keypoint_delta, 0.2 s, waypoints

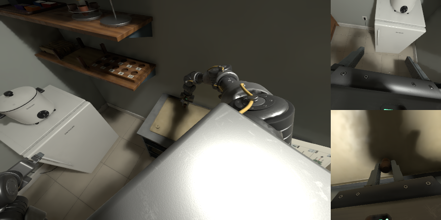R 176 765 616, 0 100 0, -93 0 36, 29. L -546 475 67, -61 69 38, 54 0 84, 110. Base. Head -41 54. Camera 812, 0 81 59, 100 0 0

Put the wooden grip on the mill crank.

R501480456490500502510501495 L500500499 B500500500
